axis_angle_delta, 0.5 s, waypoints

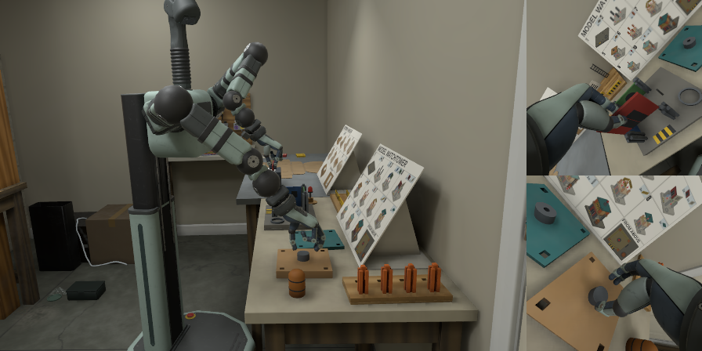R 521 -373 857, 0 1 -100, 99 14 0, 44, tips 13 11 105, 20 67 106, 5 67 105, -8 33 56. L 368 23 991, 0 0 -100, -98 -22 0, 0, tips 13 -30 105, 14 -43 105, 6 -37 60, -8 -34 53. Base. Camera 627 -1350 1267, -21 95 -22, 98 21 -4

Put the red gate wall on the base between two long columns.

right position: 0.0 0.1 0.0; rotation: -0.28 0.96 0.02 0.1; gripper: 4.4; thumb: 0.0 0.0 0.0; index: 0.0 0.0 0.0; middle: 0.0 0.1 0.0; ring: 0.0 0.0 0.0
left position: -0.1 -0.1 -0.7; rotation: -0.60 0.78 0.20 0.2; thumb: 0.1 -0.4 -0.1; index: 0.0 0.1 0.0; middle: 0.0 0.0 0.0; ring: 0.0 0.0 0.0
base: 0.0 0.0 0.0
